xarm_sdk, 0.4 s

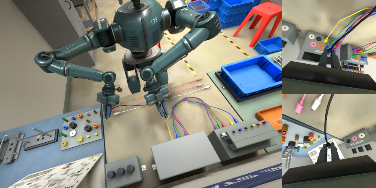R 427 -322 922, 57 -39 -73, 57 82 0, 12. L 531 -31 959, 68 14 -72, -19 98 1, 12. Base. Camera 781 -130 1538, -57 3 -82, 25 96 -14
right.set_servo_cartesian([427.2, -321.7, 921.6, 179.7, 43.3, 145.2])
right.set_gripper_position(96)
left.set_servo_cartesian([531.0, -31.0, 959.0, 179.1, 44.0, -169.6])
left.set_gripper_position(94)
base.move(0.0, 0.0, 0.0)

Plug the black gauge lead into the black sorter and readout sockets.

right.set_servo_cartesian([538.1, -327.0, 900.5, 179.0, 43.7, 165.6])
right.set_gripper_position(1)
left.set_servo_cartesian([593.5, -67.6, 927.5, 179.7, 44.2, -178.9])
left.set_gripper_position(1)
base.move(0.2, 0.0, 0.0)
